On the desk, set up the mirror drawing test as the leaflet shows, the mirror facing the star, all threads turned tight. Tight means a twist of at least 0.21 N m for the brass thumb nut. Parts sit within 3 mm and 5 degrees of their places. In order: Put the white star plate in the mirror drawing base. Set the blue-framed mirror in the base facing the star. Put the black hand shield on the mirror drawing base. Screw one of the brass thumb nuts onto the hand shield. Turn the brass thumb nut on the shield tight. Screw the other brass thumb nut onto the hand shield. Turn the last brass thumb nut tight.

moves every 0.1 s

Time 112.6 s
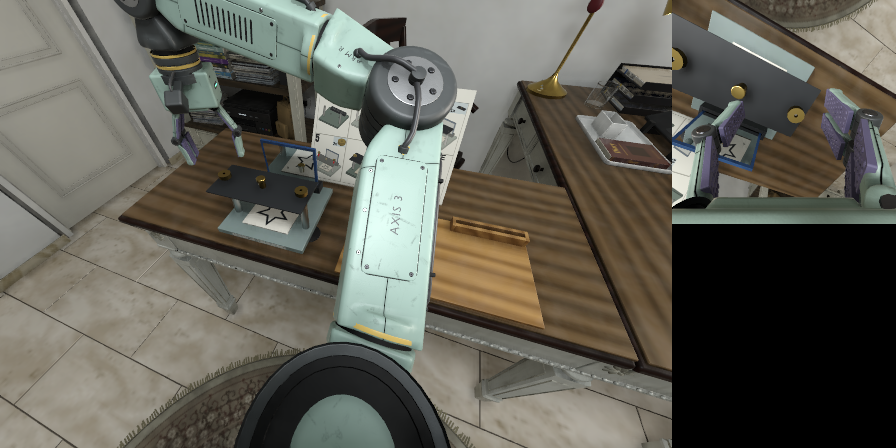C548 R437569363500600500402500483080e517533329

hold
hold
hold
hold
hold
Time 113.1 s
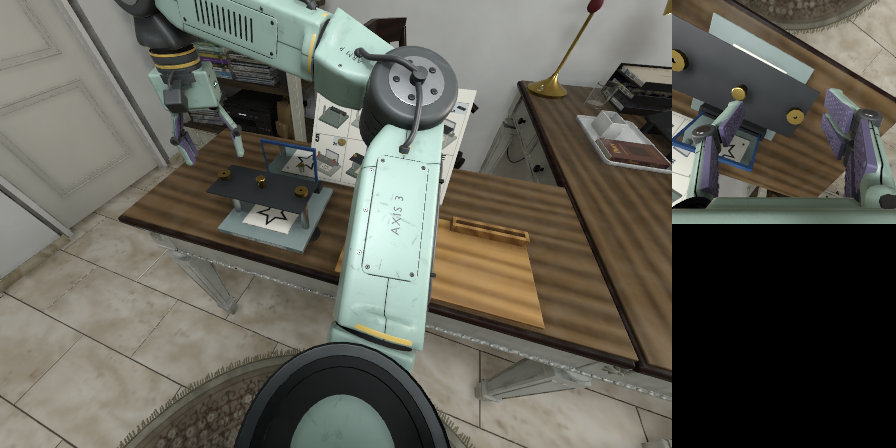C548 R437569362500600500402500482080e517532329

hold
hold
hold
hold
hold
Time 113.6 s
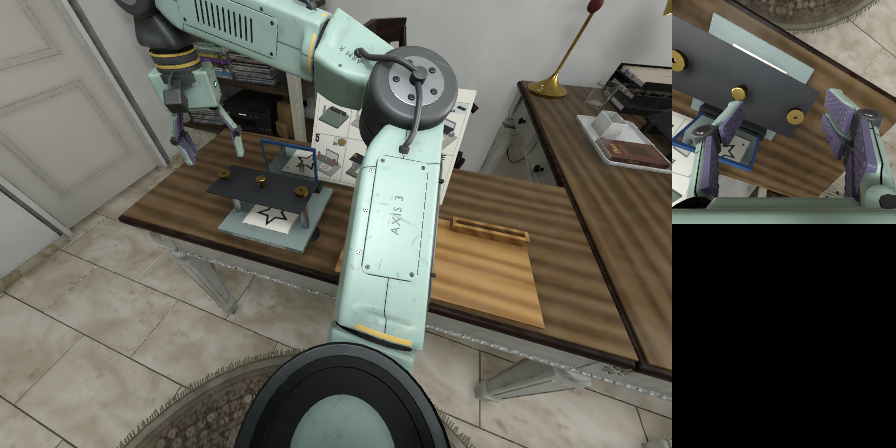C548 R437569362500600500402500482080e517533329

done
